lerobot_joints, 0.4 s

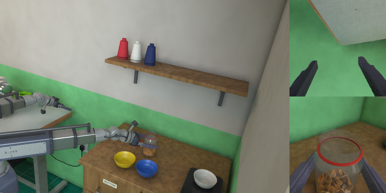R joints 42 84 69 -13 -21 -167, 613 -705 870, 64 -69 -34, -73 -69 1, 80. L joints -12 46 54 0 -34 0, 732 25 819, 81 -17 -56, 21 98 0, 80. Torso joints 462. Camera -422 -1038 1598, 86 34 -39, 41 -90 11
{"right_j1.pos": 42.2, "right_j2.pos": 84.1, "right_j3.pos": 68.9, "right_j4.pos": -12.8, "right_j5.pos": -20.6, "right_j6.pos": -166.9, "right_grip.pos": 100, "left_j1.pos": -12.0, "left_j2.pos": 46.0, "left_j3.pos": 53.7, "left_j4.pos": -0.3, "left_j5.pos": -33.9, "left_j6.pos": 0.1, "left_grip.pos": 100, "t1.pos": 462.5}

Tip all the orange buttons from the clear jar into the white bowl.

{"right_j1.pos": 41.9, "right_j2.pos": 85.4, "right_j3.pos": 70.3, "right_j4.pos": -14.6, "right_j5.pos": -20.8, "right_j6.pos": -164.9, "right_grip.pos": 50, "left_j1.pos": -12.0, "left_j2.pos": 46.1, "left_j3.pos": 53.8, "left_j4.pos": -0.3, "left_j5.pos": -33.9, "left_j6.pos": 0.2, "left_grip.pos": 100, "t1.pos": 462.5}
